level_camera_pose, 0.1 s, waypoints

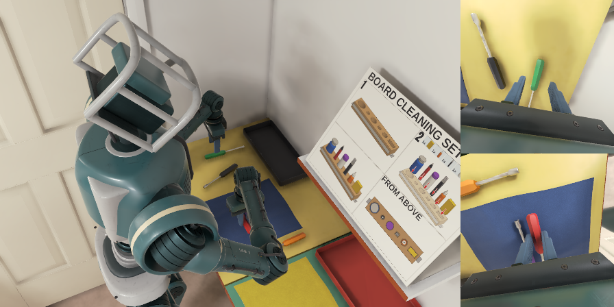R 38 1254 916, 0 100 -2, -91 -1 -42, 19. L -68 1236 1250, 0 100 -1, -36 1 93, 47. Base. Camera 2078, -1 72 70, 100 1 0
R510813479500600498409499458019 L483809562500600499464501593047 B500500500

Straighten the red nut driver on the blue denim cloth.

R511818479500600498409499458000 L483815563 B501499500
